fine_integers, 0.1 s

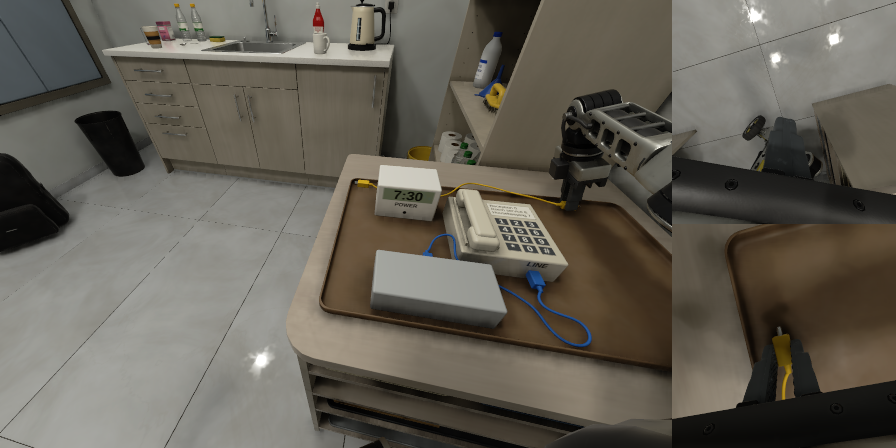R 423 -681 29, -15 -28 -95, -89 46 0, 16. L 417 355 154, 0 0 -100, 53 -85 0, 0. Base. Camera 120 -25 386, 72 -22 -66, -30 -95 0
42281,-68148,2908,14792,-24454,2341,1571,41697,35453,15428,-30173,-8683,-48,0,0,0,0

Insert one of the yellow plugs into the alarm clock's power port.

42183,-68119,5909,14792,-24473,2352,0,41692,35461,15428,-30175,-8683,-50,28,-1,0,0
